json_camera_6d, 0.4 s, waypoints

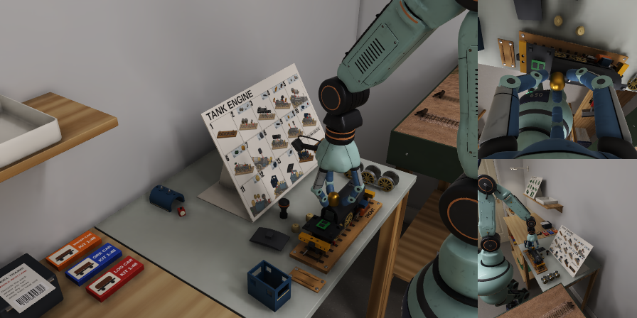R 212 85 1029, 3 85 52, 82 -32 47, 34, tips 0 -25 146, 22 13 147, -22 12 146. Base. Camera 744, -3 -85 -52
{"arm": {"position": [0.212, 0.085, 1.029], "rotation": [-0.565, -0.419, 0.711, 0.825, -0.316, 0.468], "gripper": 0.034, "thumb": [0.000, -0.025, 0.146], "index": [0.022, 0.013, 0.147], "middle": [-0.022, 0.012, 0.146]}, "base": [0.000, 0.000, 0.000]}

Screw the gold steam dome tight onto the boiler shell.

{"arm": {"position": [0.212, 0.085, 1.028], "rotation": [-0.996, -0.022, 0.089, 0.087, -0.522, 0.849], "gripper": 0.034, "thumb": [0.000, -0.026, 0.146], "index": [0.022, 0.013, 0.146], "middle": [-0.022, 0.013, 0.146]}, "base": [0.000, 0.001, 0.000]}
